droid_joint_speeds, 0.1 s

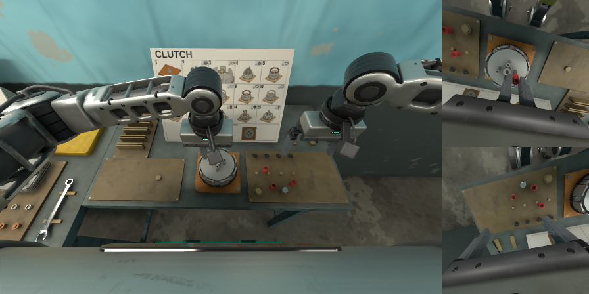R joints 86 64 -96 129 82 -83 66, 332 -230 132, 0 0 -100, 1 100 0, 110. L joints 66 22 -80 115 70 -100 89, 332 30 109, 0 1 -100, 1 100 1, 15. Torso joints 444. Base. Head 0 57. Camera 110 0 494, 54 0 -84, 0 -100 0

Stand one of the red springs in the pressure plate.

[0.00, 0.00, 0.00, 0.00, 0.00, 0.00, 0.00, 0.00, -0.03, -0.01, -0.03, -0.02, -0.05, 0.03, -0.01, 1.00, 0.000, 0.000, 0.000, 0.00, 0.00, 0.00]
